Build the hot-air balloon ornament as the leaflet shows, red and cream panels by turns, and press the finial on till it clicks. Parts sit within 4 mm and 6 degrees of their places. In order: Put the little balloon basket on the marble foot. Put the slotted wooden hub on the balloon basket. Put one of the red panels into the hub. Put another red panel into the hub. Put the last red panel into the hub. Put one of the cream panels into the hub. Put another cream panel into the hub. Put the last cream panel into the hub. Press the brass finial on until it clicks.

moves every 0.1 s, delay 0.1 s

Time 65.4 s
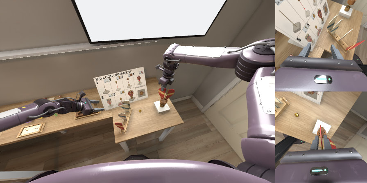C550 R546623360501600500570499571017e584530300 L433640333557569545562500421068e369552241

R477474484500520501500
R466497475500531500500e492496502
R462510472500536500500e490500504
R461512472501537500500e489508507
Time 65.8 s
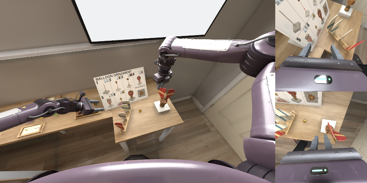C549 R532618352500600500593500537020e582527300 L433640333557569545562500421068e369552241

R462513471501537501500e486506507
R462513471501537501500e483506508
R463513471500538500500e480512510
R462513470500538500500e476507509
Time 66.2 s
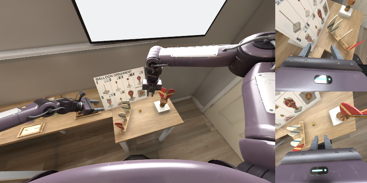C549 R515624339501600501598499481020e576531304 L433640333557569545562500421068e369552241

R462513471501537500500e474506508
R462513472501537500500e470507508
R462514471500537501500e467508507
R463513471500537500500e466509505
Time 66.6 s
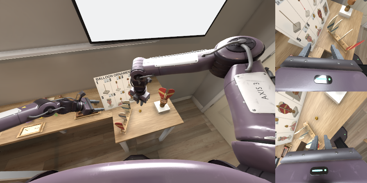C549 R498631327502600502573500431020e563533307 L433640333557569545562500421068e369552242

R463513470500537500500e462508503
R462512471501537500500e463511502
R463512472501537500500e460509499
R464513472500536500500e461512497
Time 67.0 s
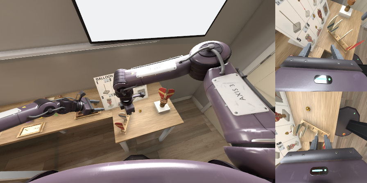C549 R481636314503600501525500403020e546537307 L433640333557569545562500421068e369552241

R468511475500532500500e465516496
R474509479500526500500
R483505486500518500500
R491503491500510500500e488503497
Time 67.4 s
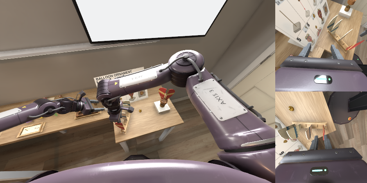C549 R470640306504600500488500401020e537542306 L434640334557569545562500421068e370552242

R495501495500506501500e491497497
R498500497e493494497
R500500498500501500500
hold
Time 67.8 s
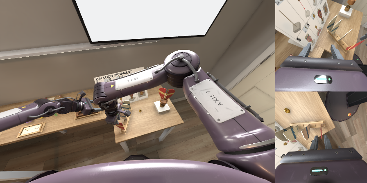C549 R467641304504600499479500402020e532541305 L433640333557569545562500421068e370552242

hold
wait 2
R501510499
R501520499
R502526499
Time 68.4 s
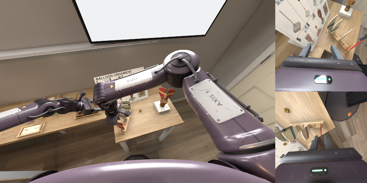C549 R467644304504600499480500402020e531544305 L433640334557569545562500421068e370552242

R502527500
R502522499
R501514498
R502507499
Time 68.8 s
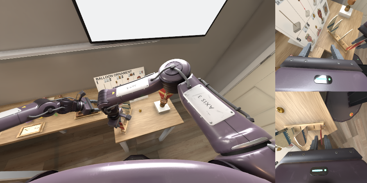C549 R468655304504600499480500402020e530550304 L433640333557569545562500421068e370552241

hold
hold
R501499499500501500480
hold
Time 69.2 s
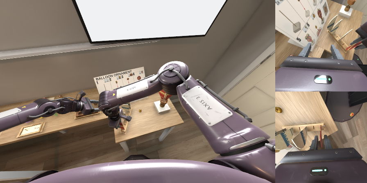C549 R468656304504600499479500402020e530550304 L433640334557569545562500421068e370552242

hold
hold
hold
R501499499
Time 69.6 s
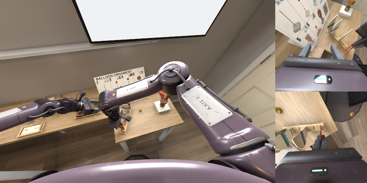C549 R468656304504600499479500402002e530550304 L433640334557569545562500421068e370552242

hold
hold
R501487499
R501473500500499500500e503483501
R506464502500497500500e509475502
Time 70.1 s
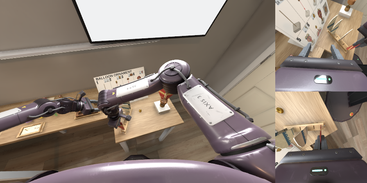C549 R468652304504600499479500402002e531549304 L434640333557569545562500421068e370552241

R514462504501493500500
R531471510500484500500
R547481516499475500500
R554485520500472501500e547476502
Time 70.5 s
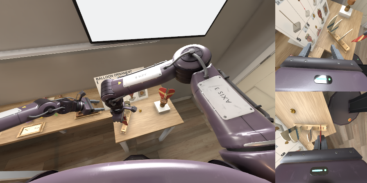C549 R480638310503600500503500400002e545536307 L434640334557569545562500421068e370552242

R555486520500471501500e545474497
R554486518500471500500e545479494
R553485518500471500500e544480490
R553485519500471500500
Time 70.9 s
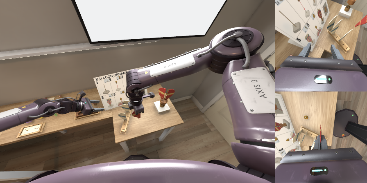C549 R503632318502600502545501411002e566525304 L433640333557569545562500421068e369552241

R554485519500471500500
R554486519499472500500
R554486519499472500500e538495483
R553486519500471500500e540505483
